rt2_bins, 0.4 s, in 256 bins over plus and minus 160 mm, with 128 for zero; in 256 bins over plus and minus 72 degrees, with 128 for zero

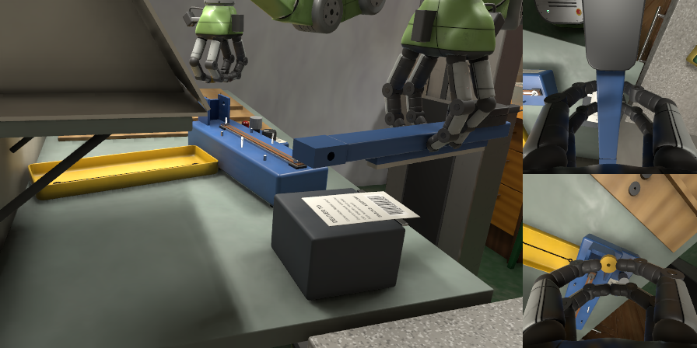R 505 -102 137, -2 2 -100, -90 -43 1, 16, tips 18 -17 131, 18 15 131, -18 7 127, -18 -6 127. L 483 395 160, 0 0 -100, 1 100 0, 29, tips 18 22 146, 18 -23 146, -18 -23 146, -18 22 146. Base. Camera 926 732 292, -50 -79 -35, -85 52 5

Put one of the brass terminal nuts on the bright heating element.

0 133 182 121 128 128 140 253 128 128 128 128 128 128 128 128 128 128 128 128 128 129 128 128 128 128 226 128 128 128 128 128 128 128 128 128 128 128 128 128 128 128
